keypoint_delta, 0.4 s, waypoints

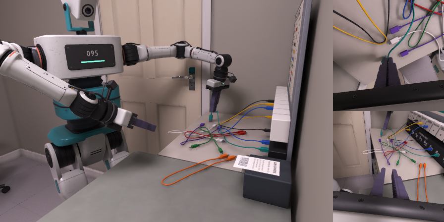R -71 266 735, 64 50 59, 68 0 -73, 19. L 233 313 1097, -14 97 18, -78 0 -62, 2. Base. Camera 1193, -1 27 96, 100 4 0

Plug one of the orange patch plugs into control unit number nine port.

R500500500 L488519477506498513502499503 B500500500
